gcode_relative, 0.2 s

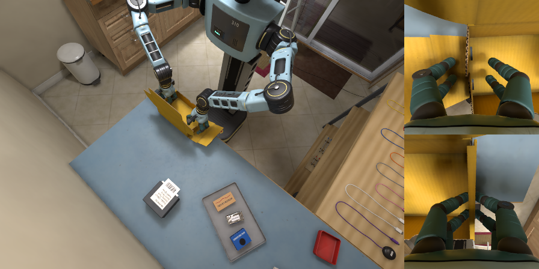R 440 -107 50, 0 0 -100, -1 -100 0, 3, tips 19 -9 130, 19 10 131, -19 10 130, -19 -9 131. L 462 116 45, 26 -4 -97, -7 -100 2, 55, tips 19 36 131, 19 -36 131, -19 -37 131, -19 36 131. Base. Camera 779 396 963, -31 -23 -93, -66 75 3

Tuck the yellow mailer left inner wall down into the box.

T1 G91 G1 X0.0 Y0.0 Z0.0 A0.0 B0.0 C0.0 S0.5
T2 G91 G1 X0.0 Y0.0 Z0.0 A0.0 B0.0 C0.0 S55.7
T2 M100 (middle) 0.0 0.3 1.0
